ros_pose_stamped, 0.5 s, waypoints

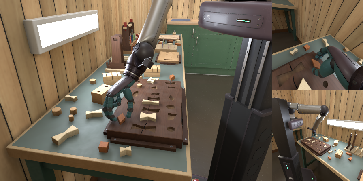R 405 -113 57, 2 33 -94, 100 -5 0, 39, tips 15 21 124, 24 73 125, 6 77 126, -10 41 64, -22 40 56. Base. Camera 583 432 429, -36 -83 -43, -92 40 -1
pose: {position: {x: 0.4053, y: -0.1132, z: 0.0574}, orientation: {x: -0.715, y: -0.679, z: -0.122, w: 0.113}}
gripper: {position: 0.0389}
thumb: {thumb_x: 0.0148, thumb_y: 0.0211, thumb_z: 0.1240}
index: {index_x: 0.0237, index_y: 0.0729, index_z: 0.1252}
middle: {middle_x: 0.0063, middle_y: 0.0772, middle_z: 0.1255}
ring: {ring_x: -0.0097, ring_y: 0.0405, ring_z: 0.0640}
little: {little_x: -0.0221, little_y: 0.0401, little_z: 0.0563}
base: {forward: 0.0000, left: 0.0000, turn_left: 0.000}

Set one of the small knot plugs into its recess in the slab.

pose: {position: {x: 0.4581, y: -0.1566, z: 0.0770}, orientation: {x: -0.716, y: -0.690, z: -0.075, w: 0.075}}
gripper: {position: 0.0275}
thumb: {thumb_x: 0.0150, thumb_y: 0.0288, thumb_z: 0.1230}
index: {index_x: 0.0237, index_y: 0.0672, index_z: 0.1242}
middle: {middle_x: 0.0063, middle_y: 0.0705, middle_z: 0.1245}
ring: {ring_x: -0.0096, ring_y: 0.0404, ring_z: 0.0650}
little: {little_x: -0.0213, little_y: 0.0391, little_z: 0.0586}
